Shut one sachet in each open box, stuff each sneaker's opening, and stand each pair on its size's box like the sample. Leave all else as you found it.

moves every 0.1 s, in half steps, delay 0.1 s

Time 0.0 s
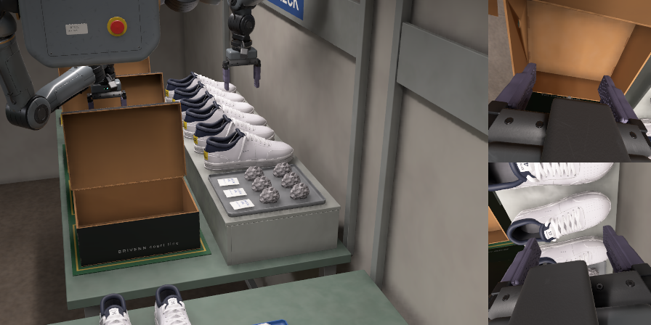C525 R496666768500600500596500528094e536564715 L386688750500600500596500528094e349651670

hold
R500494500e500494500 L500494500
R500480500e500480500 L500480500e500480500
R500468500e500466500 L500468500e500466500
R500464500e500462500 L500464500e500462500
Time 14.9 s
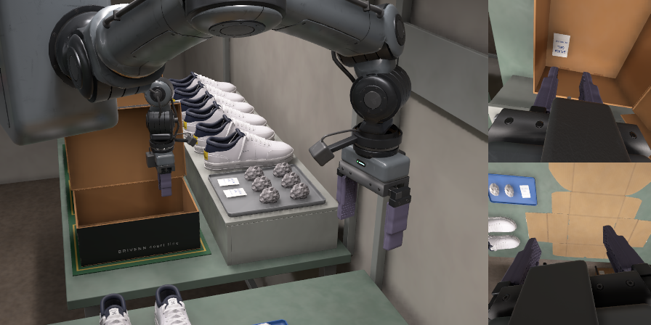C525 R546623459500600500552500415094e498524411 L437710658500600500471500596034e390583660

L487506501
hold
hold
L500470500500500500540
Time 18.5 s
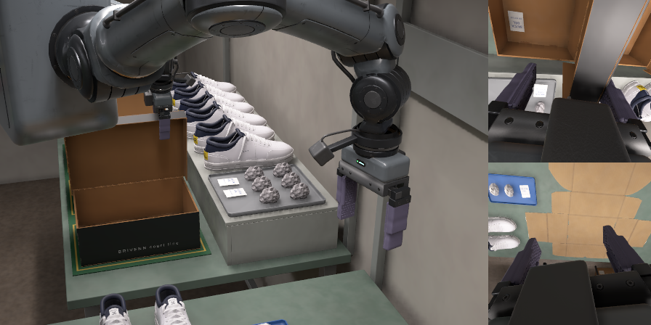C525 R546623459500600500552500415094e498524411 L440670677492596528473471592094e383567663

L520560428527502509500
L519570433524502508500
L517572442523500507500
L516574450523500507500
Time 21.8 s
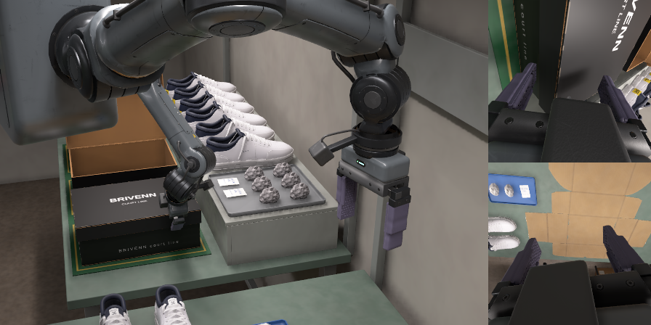C525 R546623459500600500552500415094e498524411 L448718649481573566480432570094e431606636

L505442485475500494500e472438560
L505454485470500490500e456440561
L504458483467498490500
L505456482466498491500
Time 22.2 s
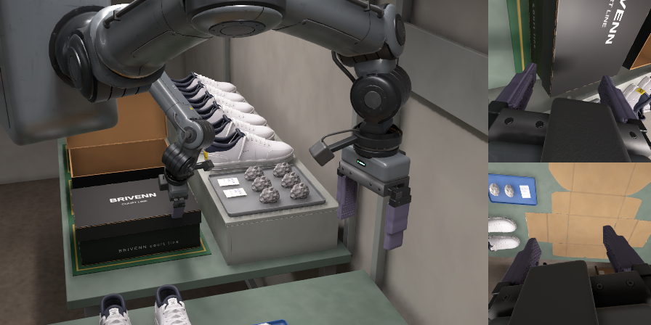C525 R546623459500600500552500415094e498524411 L449706645486585550476448582094e422593649

L505456482466500491500
L505456482467500490500
L505456482469500492500
L505456482469500492500
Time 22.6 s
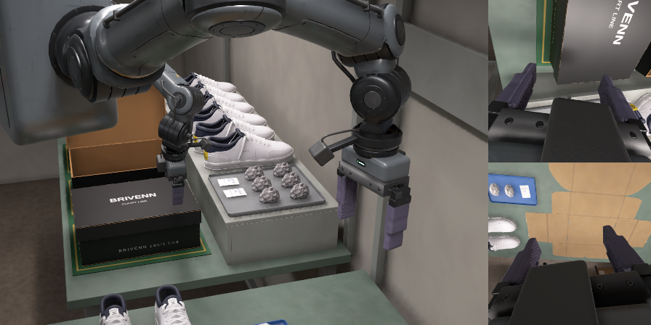C525 R546623459500600500552500415094e498524411 L451696641492596527473471592094e408583658

L505458482469500492500
L504460483471500492500
L504468488477500493500
L504478491484500494500
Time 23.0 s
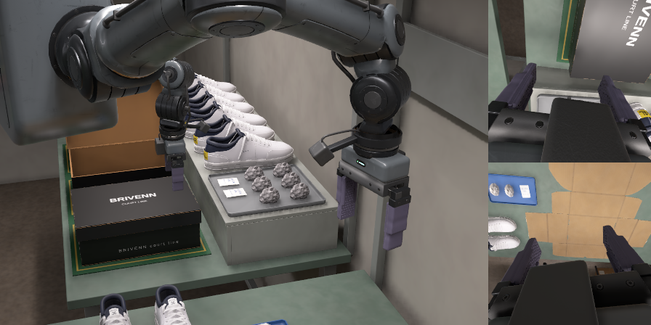C525 R546623459500600500552500415094e498524411 L452687637498600506472494596094e397577661

L501488494491500496500
hold
hold
hold
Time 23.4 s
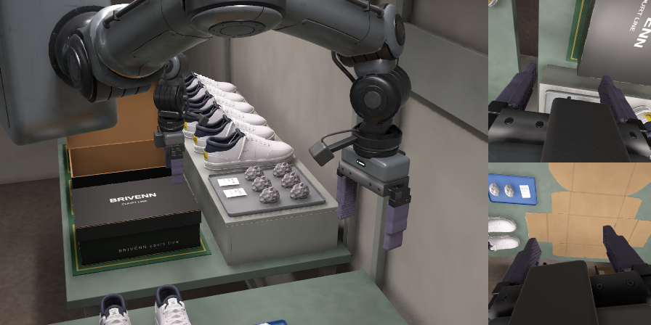C525 R546623459500600500552500415094e498524411 L452684636500600500472500596094e394576661

hold
B502507500
B504518500
B507531500
B510542501
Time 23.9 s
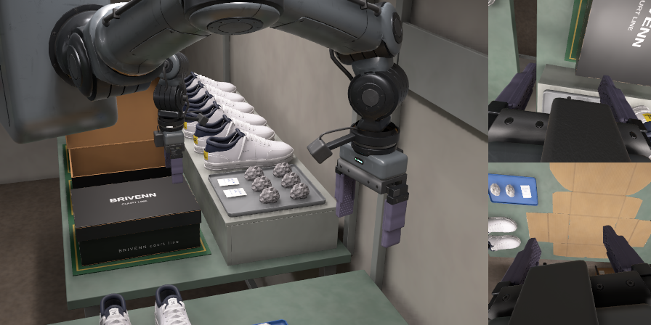C525 R545623464500600500552500415094e495524418 L451685641500600500472500596094e392576668

B512551501
B513557501
B514560500
B514560501
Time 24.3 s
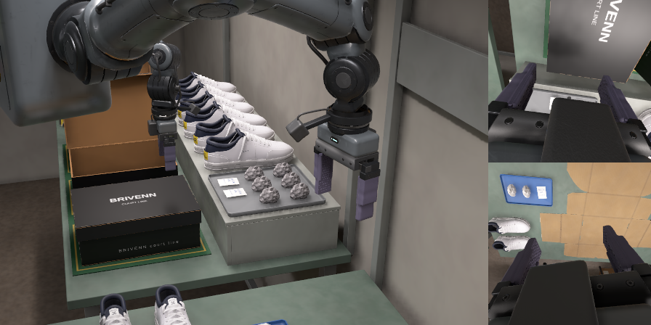C525 R537623487500600500552500415094e488524442 L443685663500600500472500596094e384576692

B513556501
B511551501
B510543500
B508532500
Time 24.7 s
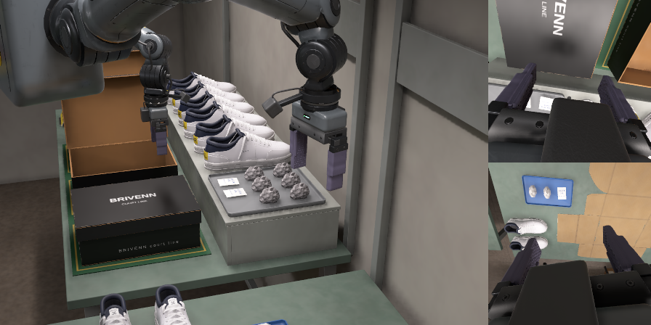C525 R529623511500600500552500415094e480524465 L434684687500600500472500596094e376576714

B505520500
hold
hold
hold
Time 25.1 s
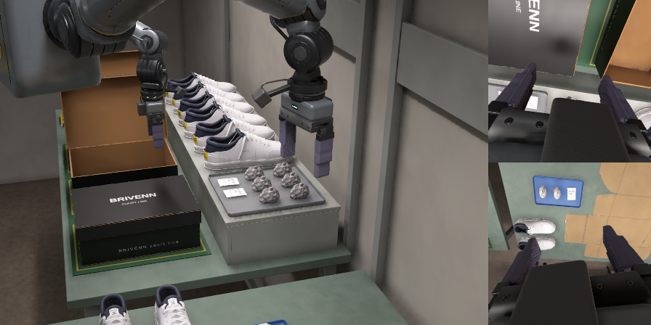C525 R527623518500600500552500415094e479524470 L432684695500600500472500596094e374576719

hold
hold
hold
L524508489500500500468
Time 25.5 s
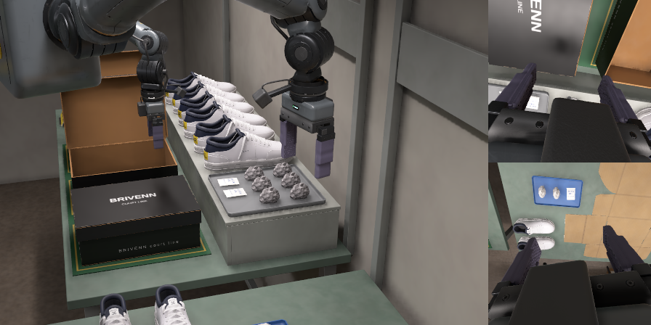C525 R527623517500600500552500415094e479524469 L432684694500600500472500596094e374576719

L552518477
L576526466
L583530464
L589532460
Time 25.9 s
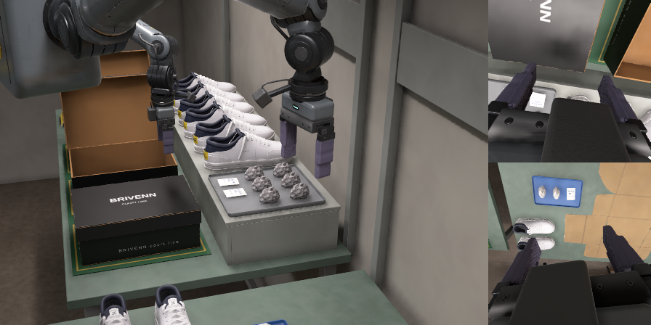C525 R527623517500600500552500415094e479524469 L445689689500600500472500596083e390582715

L590532459
L589530460
L590530462
L591532461
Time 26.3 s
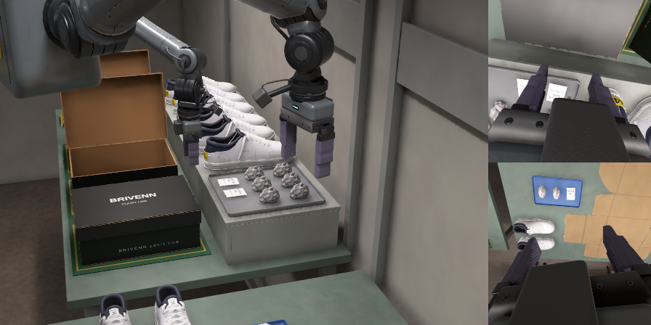C525 R527623517500600500552500415094e479524470 L464696680500600500472500596062e410589705

L589532460
L587530461
L580526466
L563522472
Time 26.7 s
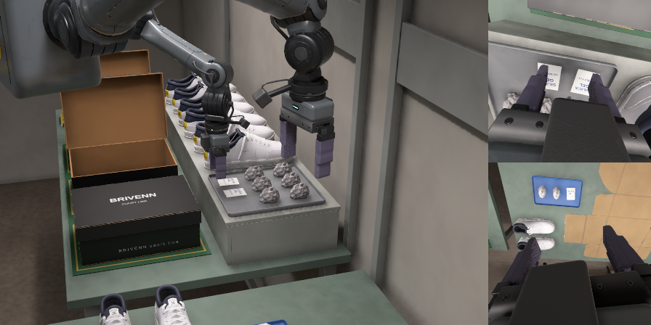C525 R527623517500600500552500415094e479524470 L484703672500600499472500596062e427594689

L545516481
L523508492
hold
L498500501
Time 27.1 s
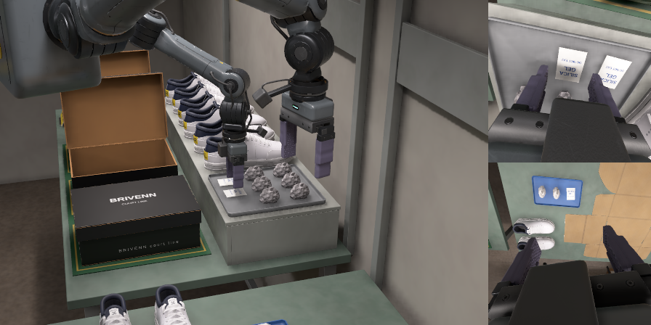C525 R527623517500600500552500415094e479524469 L492706668500600500472500596062e432596681

hold
hold
hold
L498522501
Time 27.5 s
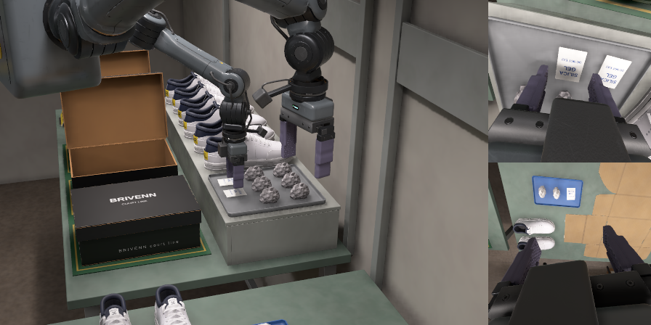C525 R527623517500600500552500415094e479524469 L492706668500600500472500596062e432596681

L498542501
L499542498
L503530501500500500473
L501520502
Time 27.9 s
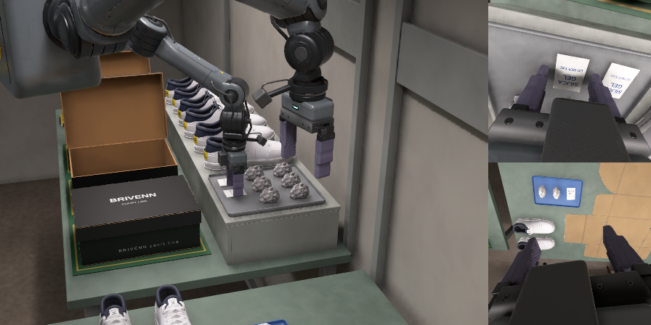C525 R527623517500600500552500415094e479524469 L492714668500600500472500596062e433601675

L500510500
hold
hold
hold
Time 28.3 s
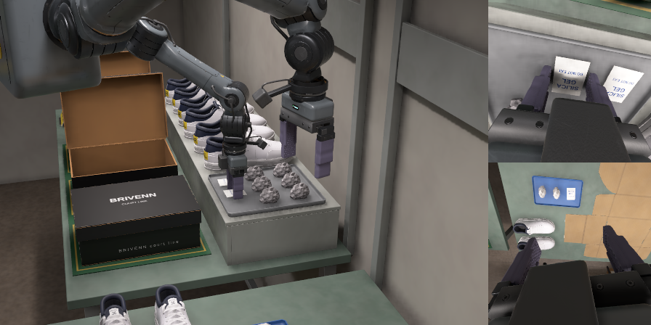C525 R527623517500600500552500415094e479524469 L492715668500600500472500596044e433601674

hold
hold
hold
hold
L492476505500500500497
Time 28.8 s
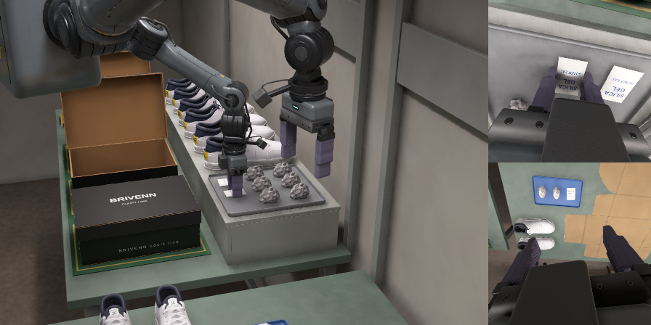C525 R527623517500600500552500415094e479524469 L492715668500600500472500596037e433601674

L479452516500500500497
L456454540
L433470552e443468586
L421488562
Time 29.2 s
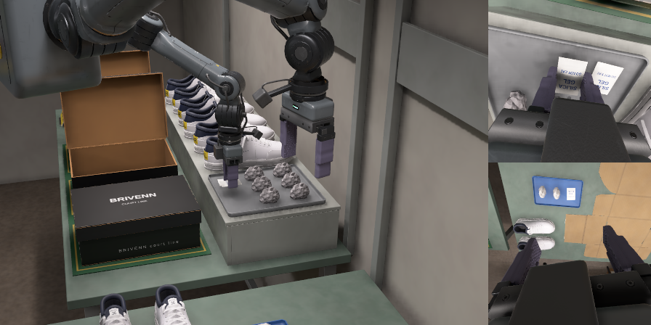C525 R527623517500600500552500415094e479524469 L485707674500600500472500596037e424595691

L420500565
L417506563
L417508563
L418510564
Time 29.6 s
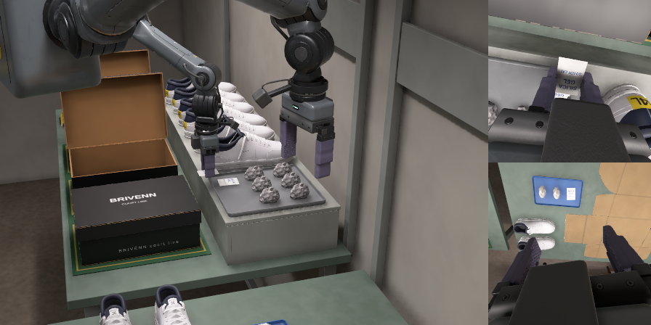C525 R527623517500600500552500415094e479524469 L467707688500600500472500596037e408592705

L419510563
L419510563
L419510563
L419510563
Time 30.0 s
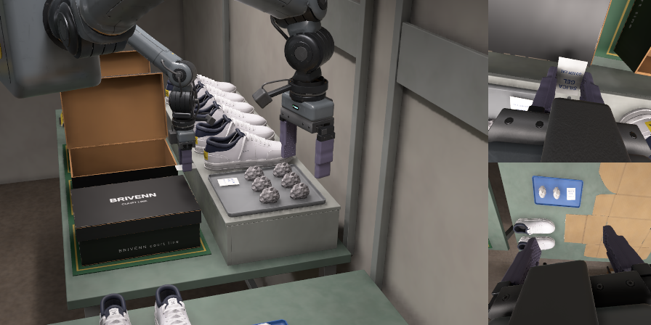C525 R527623517500600500552500415094e479524469 L449709702500600500472500596037e392589712

L419508563
L420508565
L419510566e443482515
L419510563
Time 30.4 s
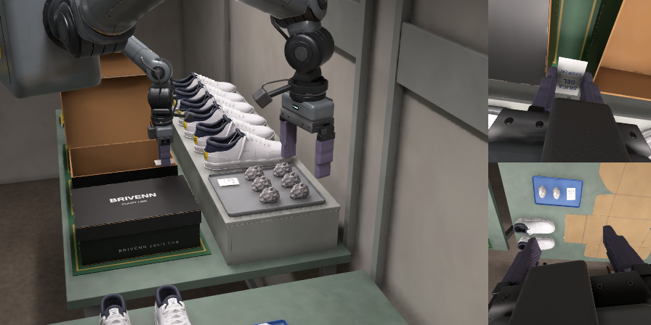C525 R527623517500600500552500415094e479524469 L431711716500600500472500596037e378586716

L419508563
L419516563
L421524562
L430542554
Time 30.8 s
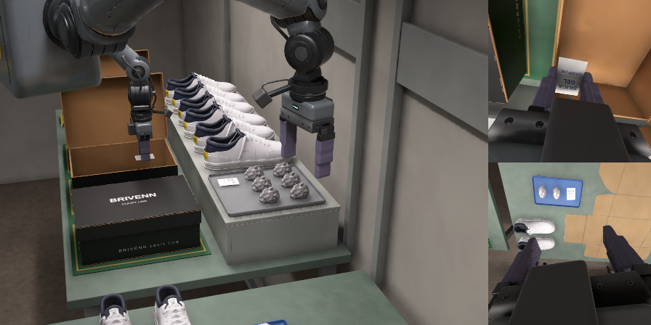C525 R527623518500600500552500415094e479524469 L413714730500600500472500596037e368585717

L440562548
L462582529
L481594515502502499500
L493598504
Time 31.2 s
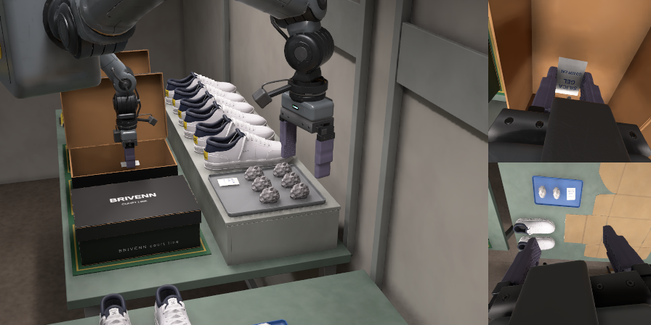C525 R527623518500600500552500415094e479524469 L402729739500600499472501596037e373597713

L498592501
L502570499
L503546498500500500523
L501524502
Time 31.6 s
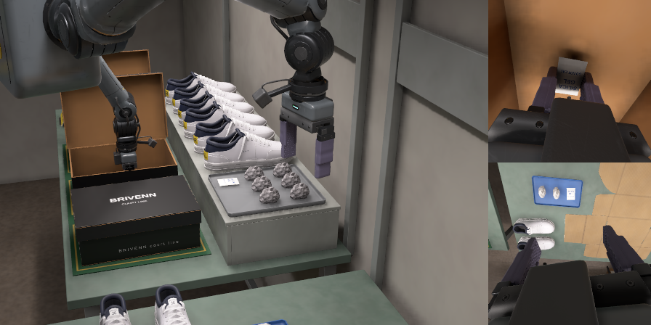C525 R527623517500600500552500415094e479524469 L401747739500600499473501596037e382614701

L500510500
hold
L501502502
hold
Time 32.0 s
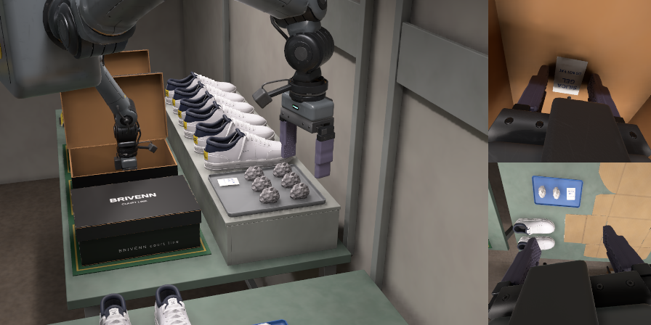C525 R527623518500600500552500415094e479524469 L401749739500600500473500596060e383616699

hold
hold
hold
hold
L500470500500498500534
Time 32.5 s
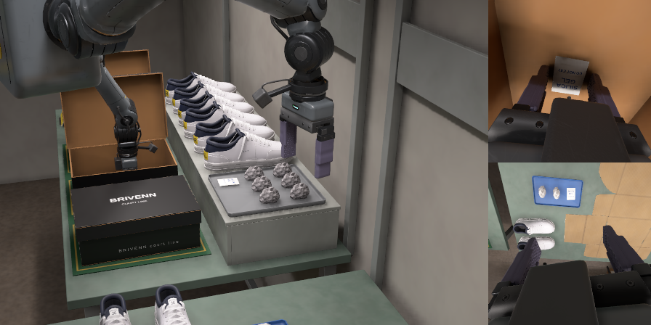C525 R527623517500600500552500415094e479524469 L401749739500600500473500596060e383617698

L500436500
L500408507
L502398499500502500500e446398560
L501392497e445402547
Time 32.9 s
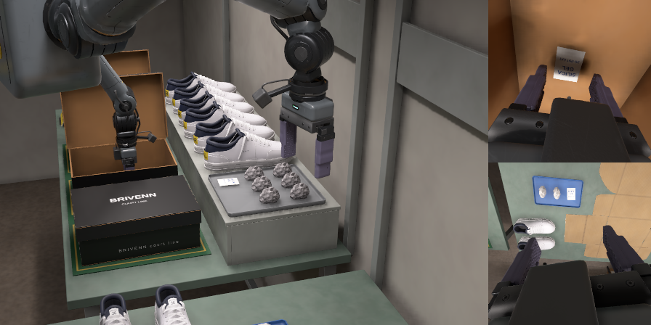C525 R527623518500600500552500415094e479524469 L401734739500600500472500596079e372597713

L499392498e443414534
L500392500
L500392500
L500392500
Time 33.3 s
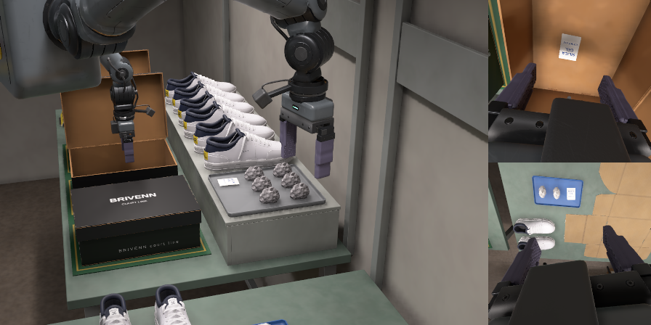C525 R527623517500600500552500415094e479524469 L401710739500600501473499596094e359579718

L500392500
L500392500
L499392503
L501392509
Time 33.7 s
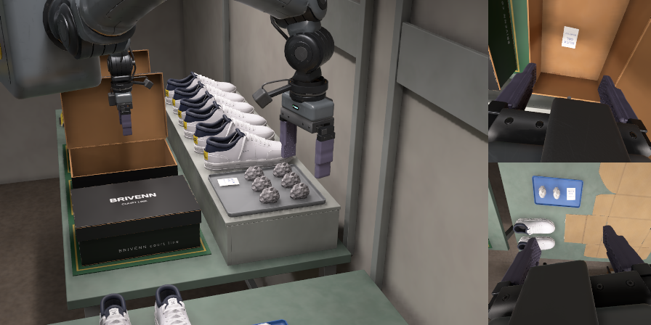C525 R527623517500600500552500415094e479524469 L401686739500600501473500596094e346569717

L503394519
L506402539
L509414558
L513432580
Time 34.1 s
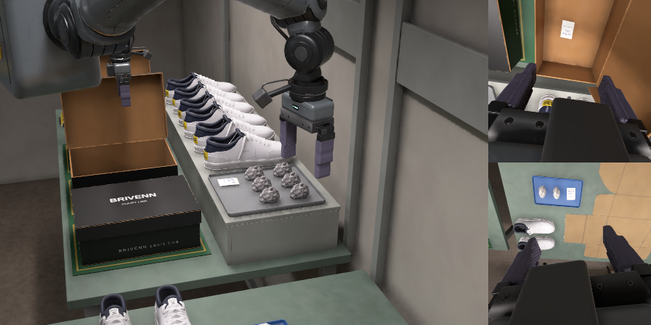C525 R527623517500600500552500415094e479524469 L402664745500600500473500596094e342564716

L516450592e551484517
L517464601
L516474604
L514482600
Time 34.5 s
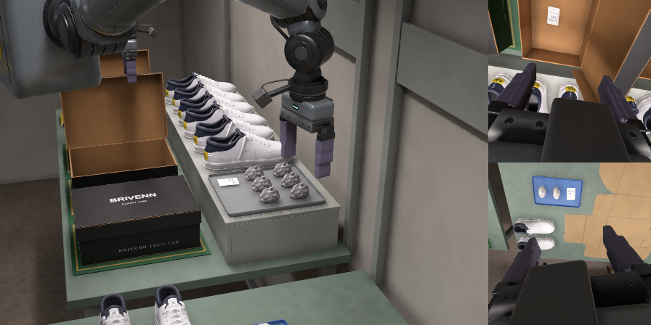C525 R527623518500600500552500415094e479524469 L405653766500600500473500596094e356562720

L513486596e611494507
L511488576
L509488556
L504496528
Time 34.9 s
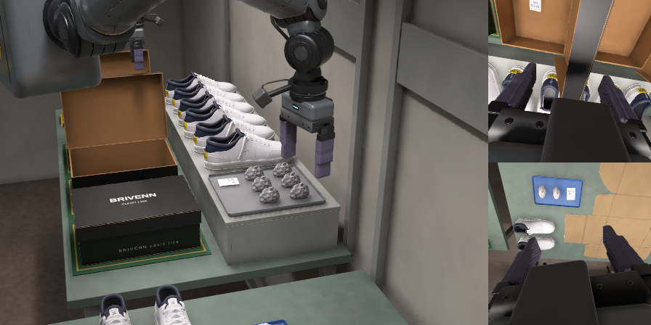C525 R527623518500600500552500415094e479524470 L408650784500600499472501596094e379562720

hold
L499500503
hold
hold
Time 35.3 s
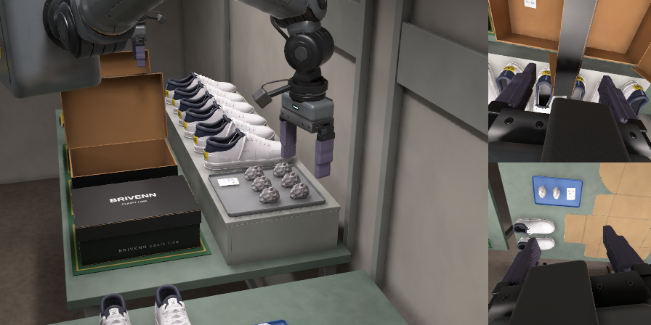C525 R527623517500600500552500415094e479524469 L408649787500600500473500596094e382563720

L500532500
L501562497500498500500
L503572482501498502500
L508562469503500501500
